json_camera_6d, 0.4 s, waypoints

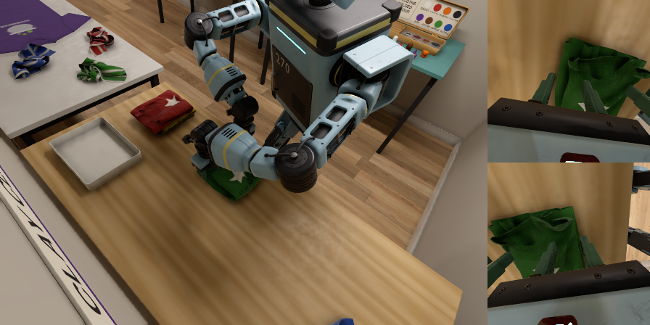R -24 -49 1047, -14 65 74, 67 -49 56, 44. L -125 33 968, -4 57 82, 69 -58 44, 50. Base. Camera 844, 10 -62 -78
{"right": {"position": [-0.024, -0.049, 1.047], "rotation": [-0.729, -0.576, 0.371, 0.670, -0.491, 0.556], "gripper": 0.044}, "left": {"position": [-0.125, 0.033, 0.968], "rotation": [-0.722, -0.583, 0.372, 0.691, -0.576, 0.438], "gripper": 0.050}, "base": [0.000, 0.000, 0.000]}

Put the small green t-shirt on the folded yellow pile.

{"right": {"position": [-0.023, -0.041, 1.056], "rotation": [-0.729, -0.575, 0.371, 0.670, -0.490, 0.557], "gripper": 0.044}, "left": {"position": [-0.125, 0.040, 0.978], "rotation": [-0.722, -0.583, 0.372, 0.690, -0.575, 0.439], "gripper": 0.050}, "base": [0.000, 0.000, -0.001]}
